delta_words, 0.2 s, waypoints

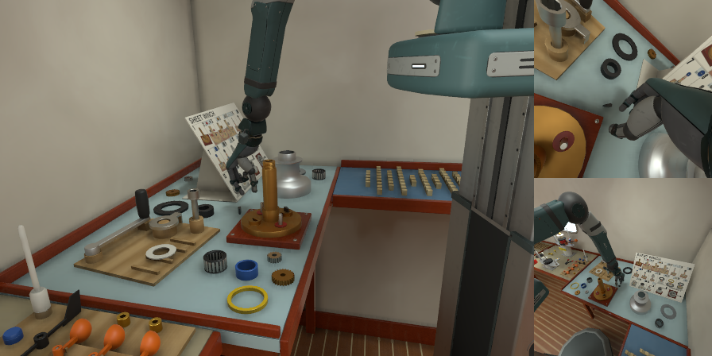R -69 337 972, 29 95 -13, -79 31 53, 18, tips 15 24 124, 15 70 126, 6 43 74. Base. Camera 408, -1 30 95, 100 4 0

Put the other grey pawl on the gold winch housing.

R down 5 near 4 tipnear 1 cw 24 tipleft 13 close 7t500505499i500494499m500500497 B500500500
